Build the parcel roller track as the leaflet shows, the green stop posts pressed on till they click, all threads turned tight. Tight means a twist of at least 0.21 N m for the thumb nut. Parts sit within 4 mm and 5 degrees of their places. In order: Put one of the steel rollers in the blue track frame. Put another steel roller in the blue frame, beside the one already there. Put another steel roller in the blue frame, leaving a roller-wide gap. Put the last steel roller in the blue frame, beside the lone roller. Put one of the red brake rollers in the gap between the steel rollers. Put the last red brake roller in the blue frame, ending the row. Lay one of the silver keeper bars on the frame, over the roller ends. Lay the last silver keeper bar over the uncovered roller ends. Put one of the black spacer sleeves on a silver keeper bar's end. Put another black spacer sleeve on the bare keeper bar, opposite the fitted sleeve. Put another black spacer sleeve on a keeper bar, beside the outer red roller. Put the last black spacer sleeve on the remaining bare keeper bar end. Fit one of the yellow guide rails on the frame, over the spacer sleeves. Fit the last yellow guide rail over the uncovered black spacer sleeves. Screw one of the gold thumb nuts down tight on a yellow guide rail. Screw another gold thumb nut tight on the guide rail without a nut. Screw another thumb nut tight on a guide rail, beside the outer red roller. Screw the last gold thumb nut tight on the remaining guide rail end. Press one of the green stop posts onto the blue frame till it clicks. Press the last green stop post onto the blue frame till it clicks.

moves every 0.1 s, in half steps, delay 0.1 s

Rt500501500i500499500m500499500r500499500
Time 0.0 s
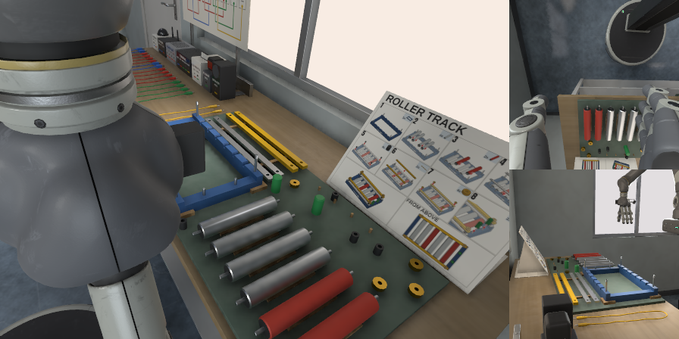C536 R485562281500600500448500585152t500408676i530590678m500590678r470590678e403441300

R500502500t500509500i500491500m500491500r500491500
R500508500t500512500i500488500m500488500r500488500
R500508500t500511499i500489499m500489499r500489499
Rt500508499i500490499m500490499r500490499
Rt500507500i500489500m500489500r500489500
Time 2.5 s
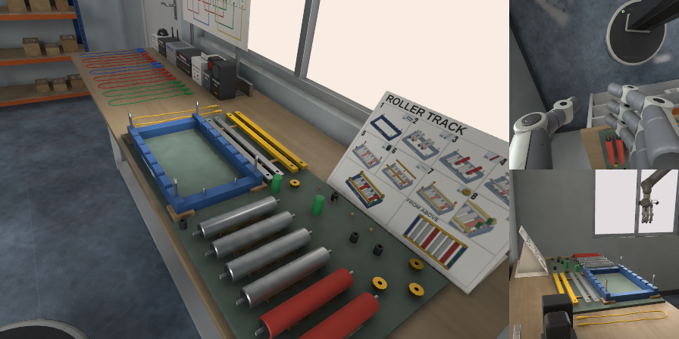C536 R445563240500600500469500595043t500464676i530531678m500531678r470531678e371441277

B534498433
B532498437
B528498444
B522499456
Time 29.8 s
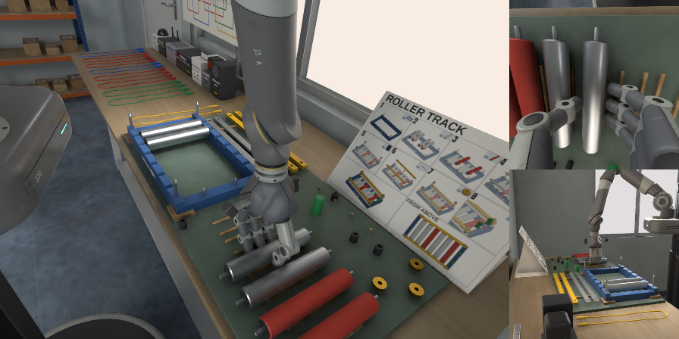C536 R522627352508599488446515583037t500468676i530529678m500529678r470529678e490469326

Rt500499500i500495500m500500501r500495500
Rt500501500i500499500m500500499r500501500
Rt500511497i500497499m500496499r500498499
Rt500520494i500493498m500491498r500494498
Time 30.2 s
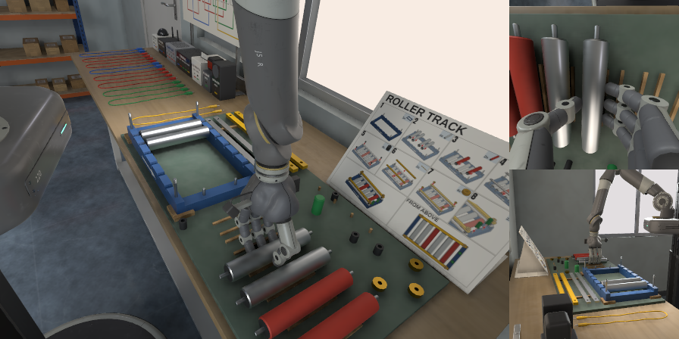C536 R522627353507599489445514582036t500467676i530526678m500527678r470526678e491470325

Rt500525491i500489496m500489496r500489496
Rt500522492i500488496m500488496r500488496
Rt500522492i500487496m500487496r500487496
R500498500r500488497
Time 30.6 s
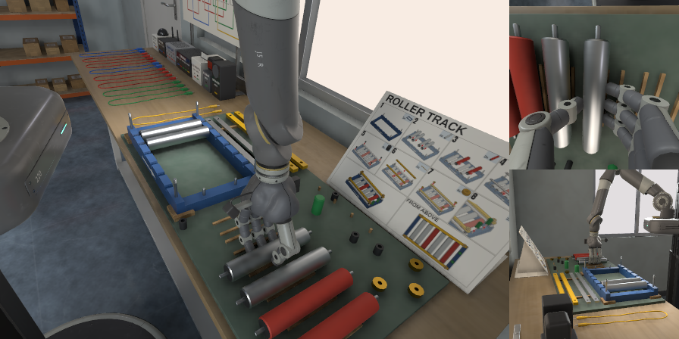C536 R522627352507599489445514582032t500471675i530526678m500526678r470526678e491470325

R500484500
R500464500
R500442500
R498426501
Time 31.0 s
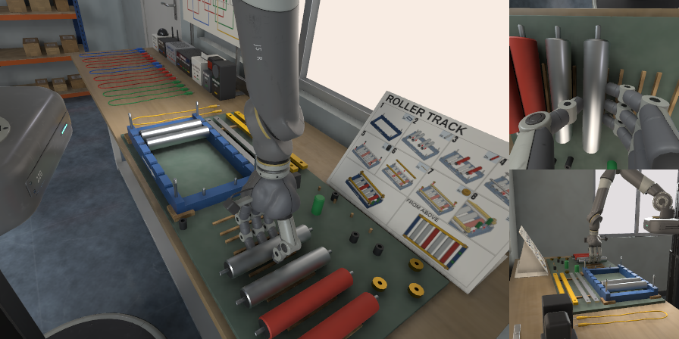C536 R522625353507599489444514582032t500471675i530526678m500526678r470526678e489467324

R493424511
R484432524501500502500
R471446546
R456460566503500503500
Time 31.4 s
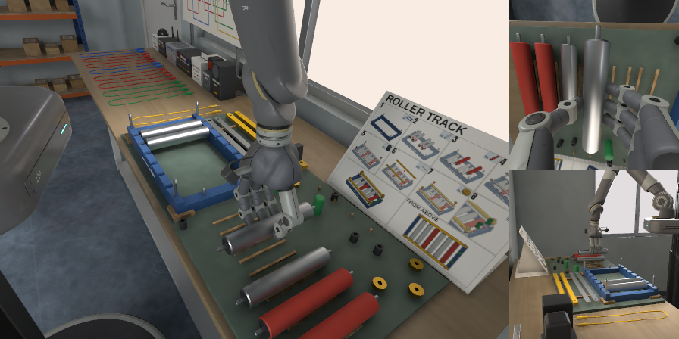C536 R520608355508599489445513582032t500471675i530526678m500526678r470526678e479457321

R444476582505500503500
R439486591505500503500e494496534
R435492597e501502541
R435496597503500503500e502504548
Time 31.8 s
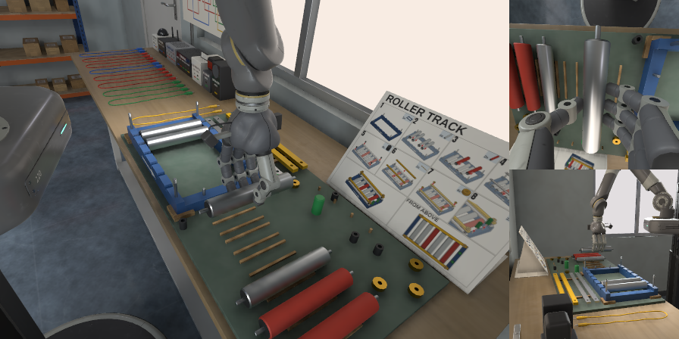C536 R511602370506599492445510583032t500471675i530526678m500526678r470526678e475453327

R434498598505500503500
R435498597505500503500
R435496597505500503500
R435496597505500503500
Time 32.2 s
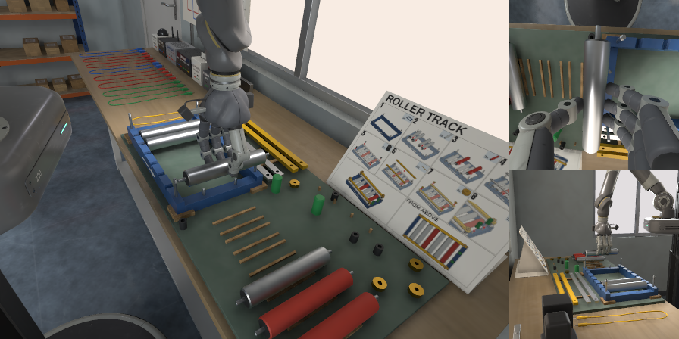C536 R494601394504600494444507583032t500471675i530526678m500526678r470526678e475455339

R435498597505500503500
R435500597505500503500
R437504596505500503500
R439512589504500505500
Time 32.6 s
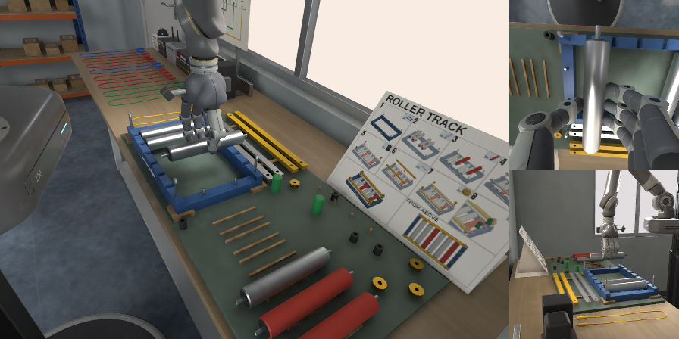C536 R482601413502600497445504583032t500471675i530526678m500526678r470526678e474458352

R453524569
R471536546503500500500
R487540522e512530529
R495536504
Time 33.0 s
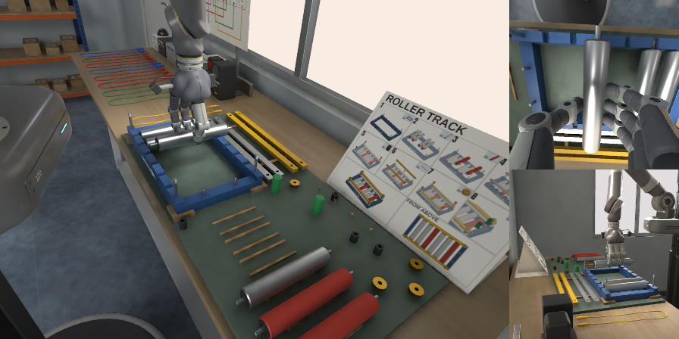C536 R469607432500600499445501583032t500471675i530526678m500526678r470526678e474465366

R502520499
hold
R499498498
hold
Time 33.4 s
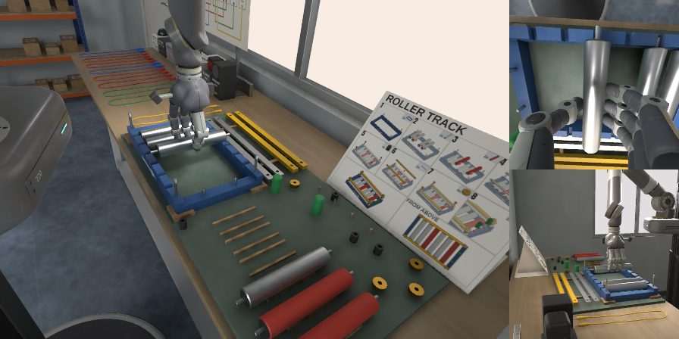C536 R469612433500600500445501583032t500471675i530526678m500526678r470526678e476468368

R502500499
R500508500
R500516500
R500524500
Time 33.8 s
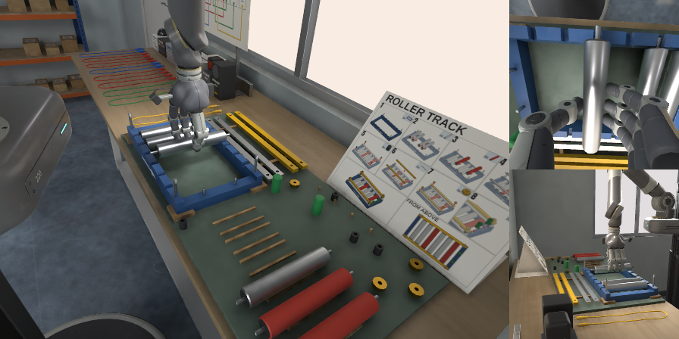C536 R469613433500600500445500583032t500471675i530526678m500526678r470526678e476469369

R500526500500498500500
R500524500
R500524497
R500522497
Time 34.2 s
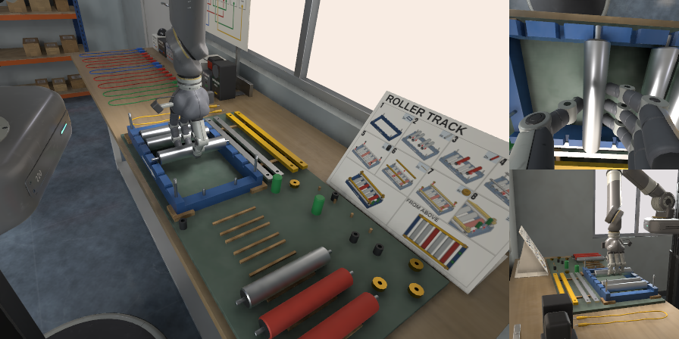C536 R469619433500600500444500583032t500471675i530526678m500526678r470526678e477472372

R500516500
hold
hold
R499498498
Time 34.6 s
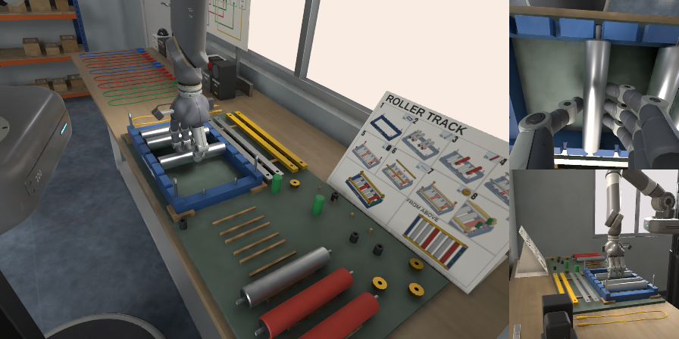C536 R469623433500600500444500583032t500471675i530526678m500526678r470526678e478475374

hold
R500500500t500517494i500491497m500491497r500491497
R502498499t500506498i500497499m500497499r500497499
Rt500499500i500501500m500501500r500501500
Rt500498500i500502500m500502500r500502500
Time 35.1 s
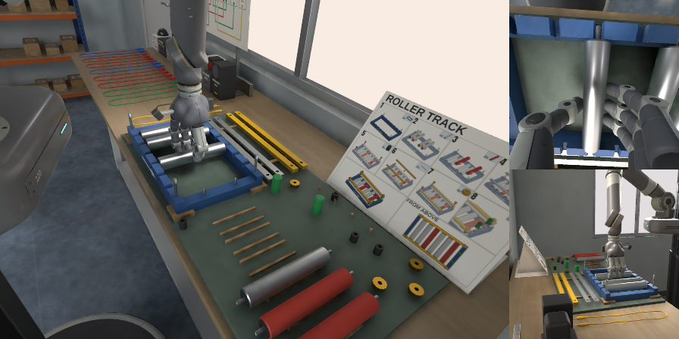C536 R469623432500600500444500583032t500471675i530527678m500526678r470526678e478475374

Rt500497500i500503500m500503500r500503500
R499498498
Rt500498500
Rt500499500i500502500m500502500r500502500
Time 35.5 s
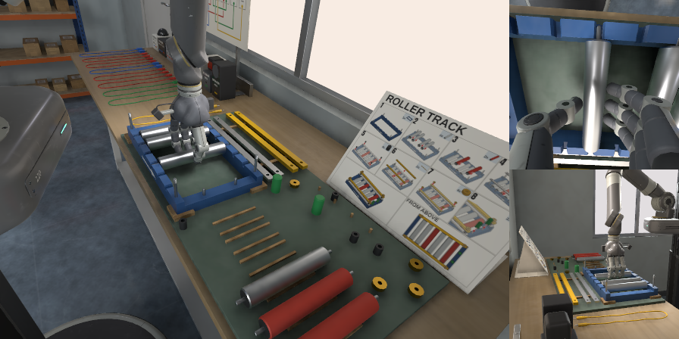C536 R469622432500600500444500583038t500468676i530530678m500529678r470529678e478474373

R500500500r500502500
hold
Rt500499500i500501500m500501500
R500488500r500501500
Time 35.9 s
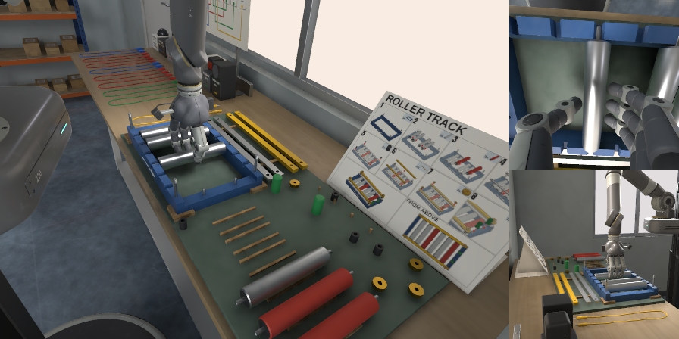C536 R469622432500600500444500583041t500467676i530531678m500531678r470531678e478474373

R500472500
R505458490
R514452480
R531458456
